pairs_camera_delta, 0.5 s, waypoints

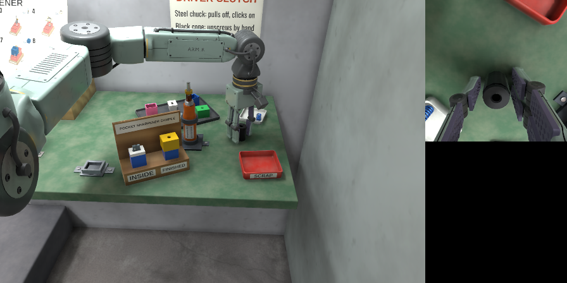R 81 -28 922, -1 82 58, -84 30 -44, 42. Base. Camera 1290, 1 -82 -58

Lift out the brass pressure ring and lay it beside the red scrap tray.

position x=-44 y=-155 z=-120 rotation rx=-0.6 ry=+18.8 rz=+13.0 grip=-8 | base forward=+0 left=+0 turn_left=+0.0
